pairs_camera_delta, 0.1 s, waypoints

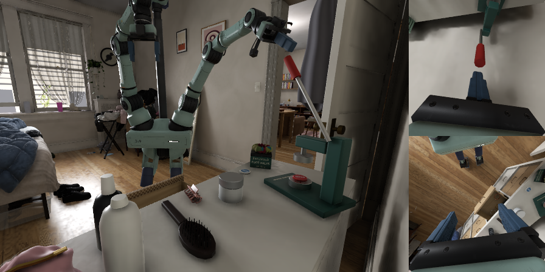R -248 -324 776, -1 98 20, 100 1 0, 94. L 264 -277 572, 33 73 -60, 91 -8 40, 0. Camera 1070, 1 -98 -20

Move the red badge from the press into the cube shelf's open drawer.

R: position x=+0 y=+0 z=+0 | L: position x=-18 y=+10 z=+41 rotation rx=+0.8 ry=-0.1 rz=+0.7
